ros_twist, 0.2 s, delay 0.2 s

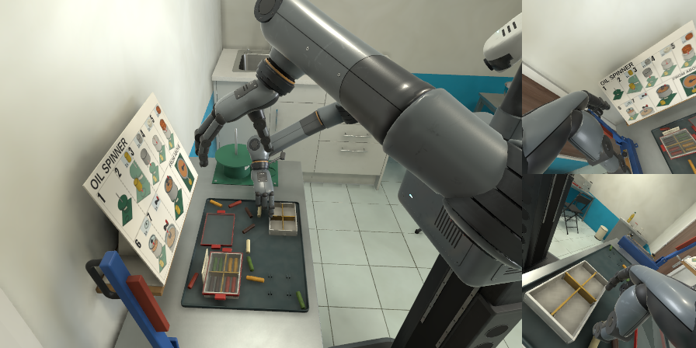R 390 -432 58, 1 11 -99, 6 99 11, 40, tips 17 9 124, 27 87 125, 6 44 75, -13 40 66. L 534 -76 538, 0 0 -100, -100 0 0, 96, tips 17 13 122, 29 -106 123, 6 -107 125, -18 -107 121. Camera 592 439 859, -16 -79 -59, -98 18 3

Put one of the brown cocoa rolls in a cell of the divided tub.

right_twist: {linear: {x: 0.096, y: -0.052, z: -0.006}, angular: {x: -0.14, y: -0.02, z: 0.26}}
right_gripper: {position: 0.041}
right_thumb: {thumb_x: 0.000, thumb_y: 0.000, thumb_z: 0.000}
right_index: {index_x: 0.000, index_y: 0.000, index_z: 0.000}
right_middle: {middle_x: 0.000, middle_y: 0.000, middle_z: 0.000}
right_ring: {ring_x: 0.000, ring_y: 0.000, ring_z: 0.000}
left_twist: {linear: {x: 0.000, y: 0.000, z: 0.000}, angular: {x: 0.00, y: 0.00, z: 0.00}}
left_gripper: {position: 0.096}
left_thumb: {thumb_x: 0.000, thumb_y: 0.000, thumb_z: 0.000}
left_index: {index_x: 0.000, index_y: 0.000, index_z: 0.000}
left_middle: {middle_x: 0.000, middle_y: 0.000, middle_z: 0.000}
left_ring: {ring_x: 0.000, ring_y: 0.000, ring_z: 0.000}
